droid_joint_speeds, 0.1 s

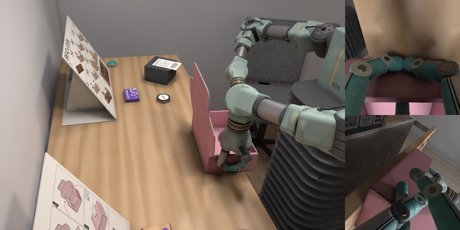R joints 55 73 -87 128 -48 18 96, 370 -131 34, 24 91 -35, 9 34 94, 30, tips 0 34 130, 13 13 155, -15 7 156. L joints 98 22 -106 96 -111 91 71, 501 78 28, 0 0 -100, 90 43 0, 6, tips 0 9 143, 7 -2 142, -14 -8 146. Torso joints 263. Base. Camera 850 680 675, -21 -79 -57, -97 23 4

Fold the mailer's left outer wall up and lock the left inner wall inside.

[-0.07, -0.02, 0.29, -0.42, 0.26, 0.60, -0.50, 0.79, 0.000, 0.000, 0.000, 0.000, 0.000, 0.000, -0.007, 0.009, -0.001, -0.03, -0.28, 0.01, -0.39, 0.03, 0.04, -0.06, 1.00, 0.000, 0.000, 0.000, 0.000, 0.000, 0.000, 0.000, 0.000, 0.000, 0.000, 0.000, 0.000, 0.00]
